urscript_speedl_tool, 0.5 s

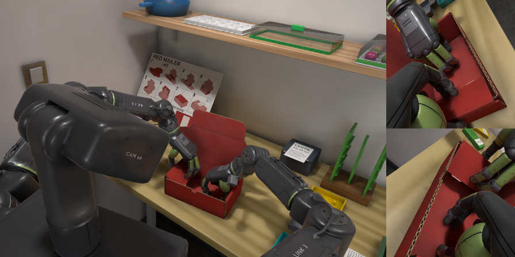R 111 697 764, 1 100 0, -84 0 54, 31, tips 15 24 124, 24 70 126, 6 70 125, -10 40 67, -21 39 59. L -3 655 838, -7 100 3, -92 -8 39, 41, tips 15 -16 125, 24 -69 126, 6 -75 125, -10 -40 66, -21 -39 59. Base. Camera 715, 3 50 87, 100 -6 0

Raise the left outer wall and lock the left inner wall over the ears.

speedl(in_tool([0.000, 0.001, 0.000, 0.00, 0.00, 0.00]), a=5) # right
rq_move(170) # right
set_thumb([0.000, 0.000, 0.000]) # right
set_index([0.001, -0.002, 0.000]) # right
set_middle([0.000, 0.000, 0.000]) # right
set_ring([0.000, 0.000, 0.000]) # right
set_little([0.000, 0.000, 0.000]) # right
speedl(in_tool([-0.001, 0.016, 0.011, 0.09, 0.00, 0.02]), a=5) # left
rq_move(201) # left
set_thumb([0.000, -0.011, -0.002]) # left
set_index([-0.001, 0.010, -0.003]) # left
set_middle([0.000, 0.009, -0.002]) # left
set_ring([0.000, -0.002, -0.007]) # left
set_little([-0.001, 0.000, -0.004]) # left
set_base([0.000, 0.000, 0.000])
